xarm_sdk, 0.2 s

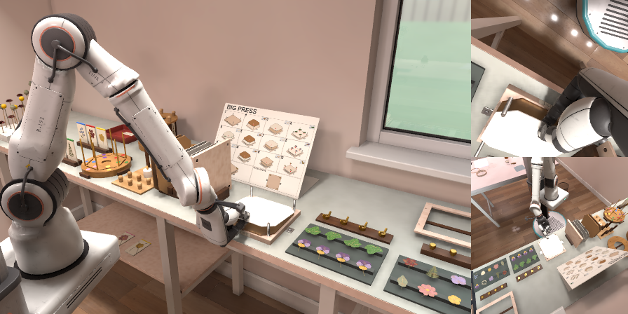R 386 -407 48, 90 -33 -29, -22 23 -95, 0, tips 22 54 177, 24 71 178, 9 64 89, -15 60 79, -31 59 73. Base. Camera -538 -651 664, 88 25 -39, 27 -96 -2
arm.set_servo_cartesian([386.2, -406.9, 47.7, -107.0, 7.6, -112.4])
arm.set_gripper_position(0)
arm.move_thumb(21.5, 54.0, 176.9)
arm.move_index(24.0, 71.3, 177.7)
arm.move_middle(9.2, 63.8, 88.9)
arm.move_ring(-14.6, 60.5, 79.4)
arm.move_little(-31.0, 59.0, 72.6)
base.move(0.0, 0.0, 0.0)

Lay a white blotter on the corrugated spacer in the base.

arm.set_servo_cartesian([382.8, -405.5, 47.1, -107.2, 7.6, -112.5])
arm.set_gripper_position(3)
arm.move_thumb(21.5, 55.0, 176.9)
arm.move_index(24.0, 72.3, 177.7)
arm.move_middle(9.3, 63.9, 88.9)
arm.move_ring(-14.2, 60.4, 79.3)
arm.move_little(-31.0, 59.0, 73.6)
